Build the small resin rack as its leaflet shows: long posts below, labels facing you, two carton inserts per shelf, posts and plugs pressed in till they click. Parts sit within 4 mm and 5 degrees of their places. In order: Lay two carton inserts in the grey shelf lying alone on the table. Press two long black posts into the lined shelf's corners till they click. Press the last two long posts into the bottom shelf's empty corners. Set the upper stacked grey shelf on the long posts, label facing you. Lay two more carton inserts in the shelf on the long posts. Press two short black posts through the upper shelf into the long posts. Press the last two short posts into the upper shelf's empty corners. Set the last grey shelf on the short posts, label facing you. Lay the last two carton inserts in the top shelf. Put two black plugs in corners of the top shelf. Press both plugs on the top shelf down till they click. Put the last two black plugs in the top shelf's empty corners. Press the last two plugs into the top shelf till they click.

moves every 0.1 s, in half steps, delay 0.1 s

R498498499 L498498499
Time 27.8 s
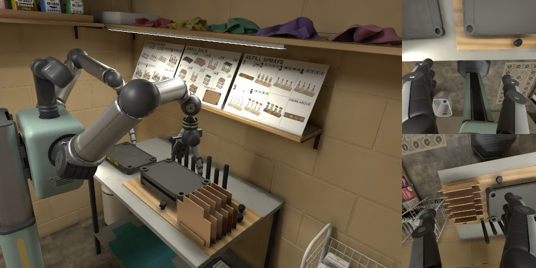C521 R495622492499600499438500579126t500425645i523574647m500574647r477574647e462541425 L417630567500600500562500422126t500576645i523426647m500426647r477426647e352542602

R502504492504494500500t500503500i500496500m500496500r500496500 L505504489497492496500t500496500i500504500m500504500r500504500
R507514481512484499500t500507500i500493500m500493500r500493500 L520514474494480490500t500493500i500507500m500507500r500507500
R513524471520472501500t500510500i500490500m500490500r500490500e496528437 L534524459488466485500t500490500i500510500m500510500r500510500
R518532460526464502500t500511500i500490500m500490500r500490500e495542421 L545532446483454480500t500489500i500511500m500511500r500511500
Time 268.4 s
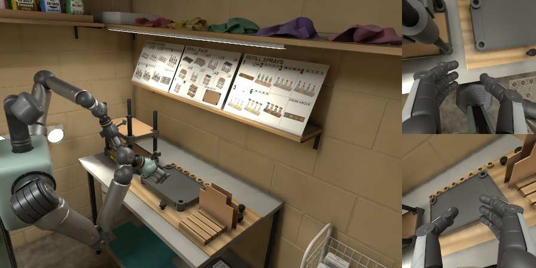C521 R469659536560559554546530416040t500470645i523528647m500528647r477528646e406706477 L408652581535593514551494414041t500530645i523472646m500472647r477472646e310570598

R497496496 B553472495
B547475495
B540479496
B533483497
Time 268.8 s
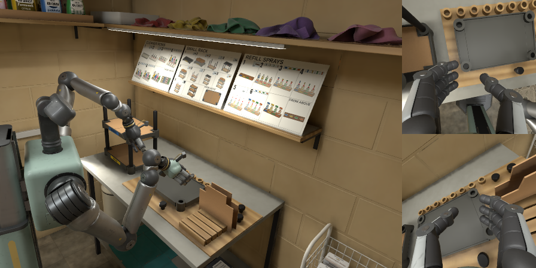C521 R495659535561559553544530416040t500470645i523528647m500528647r477528646e432706477 L435652581535593513550494414041t500530645i523472646m500472647r477472646e337570600

B523488498
B514492499
hold
hold
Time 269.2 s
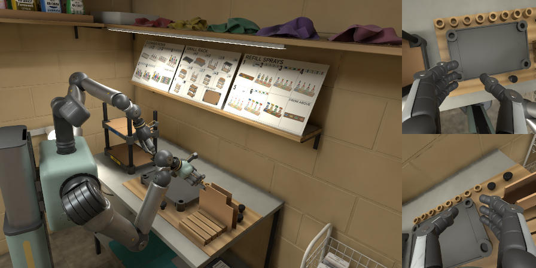C521 R506659534561559553544530415040t500470645i523528647m500528647r477528646e445706477 L445652581535593513549494413041t500530645i523472646m500472647r477472646e350570600

hold
hold
hold
hold
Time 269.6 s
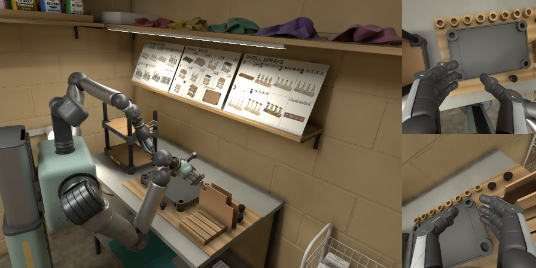C521 R505659534561559553544530415040t500470645i523528647m500528647r477528646e445706477 L445652581535593513549494413041t500530645i523472646m500472647r477472646e351570600

hold
hold
hold
R499494497 L499492497
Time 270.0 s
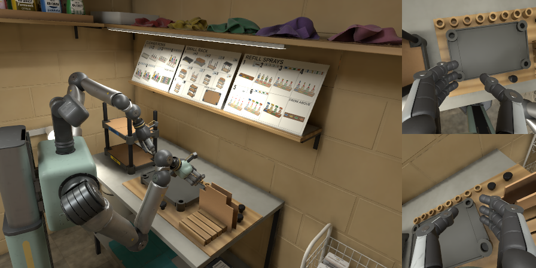C521 R505659534561559553544530415040t500470645i523528647m500528647r477528646e445706477 L445652581535593513549494413041t500530645i523472646m500472647r477472646e351570600

R499484497e500484500 L499484497e504486500
R499472497e499472497 L499474497e506472501
R499464497e499464497 L499464497e505464503
R499460497e500460500 L499458497e503460499
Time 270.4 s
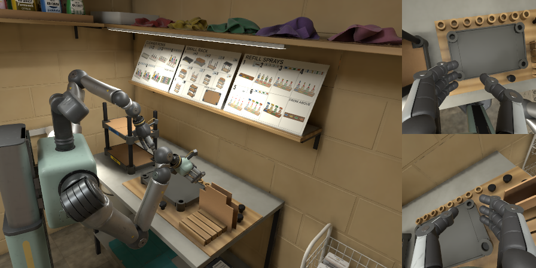C521 R505654534561559553544530415040t500470645i523528647m500528647r477528646e445702477 L445648581535593513549494413041t500530645i523472646m500472647r477472646e351567600

R499450497e504454504 L499450497e501456498
R499444497e507450508 L499444497e500454496
R499452497e503456504 L499450497e501458498
R499460497e500460500 L499458497e504460500
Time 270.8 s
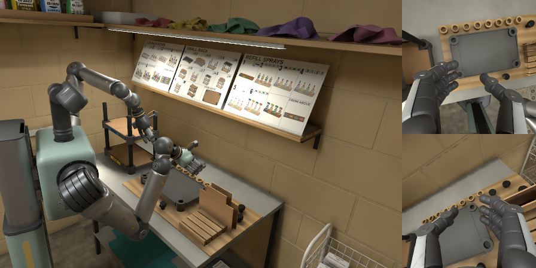C521 R505643534561559553544530415040t500470645i523528647m500528647r477528646e446692478 L445637581535593513549494413041t500530645i523472646m500472647r477472646e350558600

R499460497e500460500 L499460497e504460500
R499460497e501460498 L499462497e504460500
R499458497e501460498 L499458497e504460502
R499456497e502458501 L499454497e503458499
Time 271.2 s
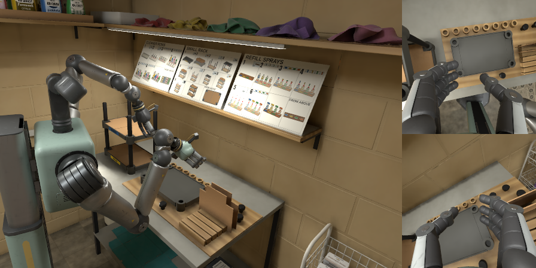C521 R505635534561559553544530415040t500470645i523528647m500528647r477528646e446684478 L445628581535593513549494413041t500530645i523472646m500472647r477472646e350549600

R499458497e500458500 L499456497e503458499
R499462497e499462497 L497462496e505462503
R499458497e500460500 L499460497e504460502
R499456497e502458501 L499456497e503458499
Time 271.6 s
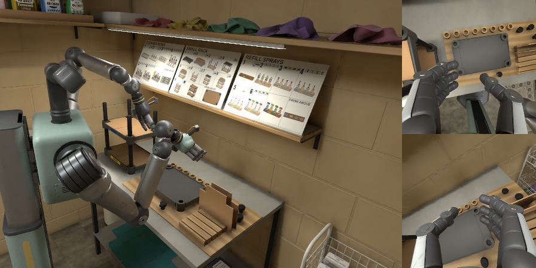C521 R505626534561559553544530415040t500470645i523528647m500528647r477528646e446675478 L445619581535593513549494413041t500530645i523472646m500472647r477472646e350540600

R499460497e500460500 L499458497e504460500
R499458497e500460500 L500458496e504460500
R499458497e500460500 L499458497e504460500
R499458497e500460500 L497458496e504460502
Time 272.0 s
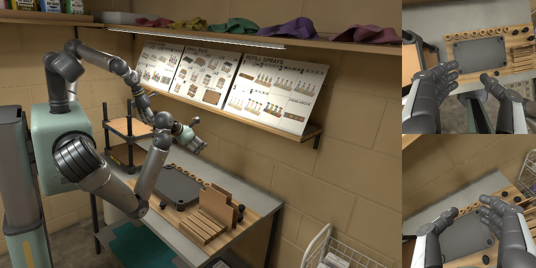C521 R505617534561559553544530415040t500470645i523528647m500528647r477528646e446666478 L445610581535593513549494413041t500530645i523472646m500472647r477472646e350531600

R497458496e500458500 L497458496e504458502
R497458496e501460498 L499458497e504458500
R499458497e501458498 L499456497e504458500
R499458497e500458500 L499458497e504458500
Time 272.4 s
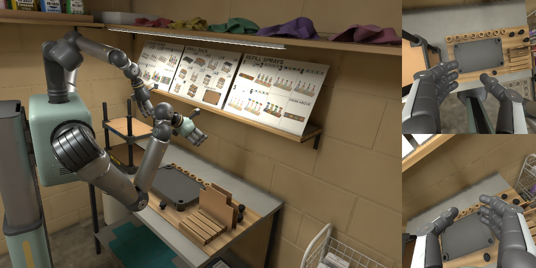C521 R505608534561559553544530415040t500470645i523528647m500528647r477528646e446657478 L445601581535593513549494413041t500530645i523472646m500472647r477472646e350522600

R499460497e498460499 L499460497e504460500
R499464497e496464494 L499464497e505460503
R500474496e496470491 L500474496e507468504
R500484496e498484495 L500484496e507482504
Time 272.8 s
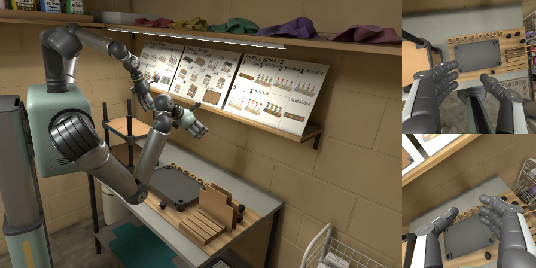C521 R505600534561559553544530415040t500470645i523528647m500528647r477528646e445648478 L445593581535593513549494413041t500530645i523472646m500472647r477472646e350513600

R499494497e500494500 Le504494502
hold
hold
hold
L497498496
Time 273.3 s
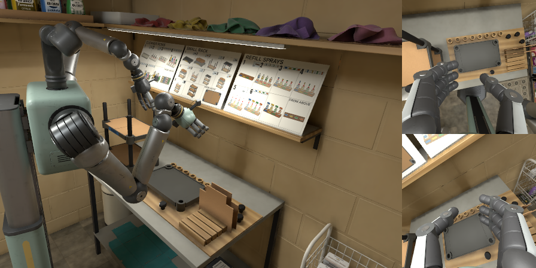C521 R505599534561559553544530415040t500470645i523528647m500528647r477528646e445646477 L445592581535593513549494413041t500530645i523472646m500472647r477472646e351511600

L496496500500498500500
L493492510499496497500
L490488520500492496500e478502500
L483484529498490495500e470502496
L477478537496486494500e458506499
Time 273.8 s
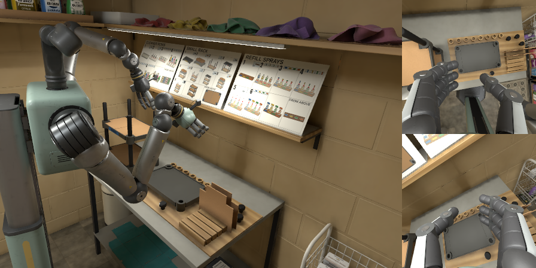C521 R505599534561559553544530415040t500470645i523528647m500528647r477528646e445646477 L444591584536592514552492415041t500530645i523472646m500472647r477472646e348511600

L473476545495484493500e450510502
L469478549494482490500e445516502
L463478551492480489500e438522502
L460480549490480488500e436528503
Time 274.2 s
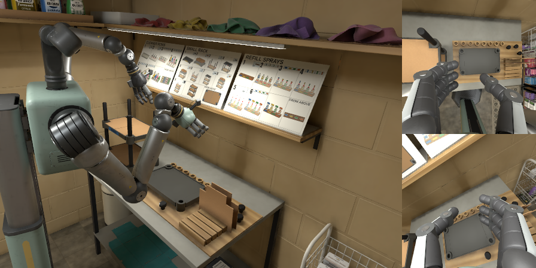C521 R505599534561559553544530415040t500470645i523528647m500528647r477528646e445646477 L439587594540590515561485422041t500530645i523472646m500472647r477472646e336514601

L459484546488480487500e433534504
L460488540487480487500e437540504
L462494535485482486500e441548506
L467498530482484487500e444554510
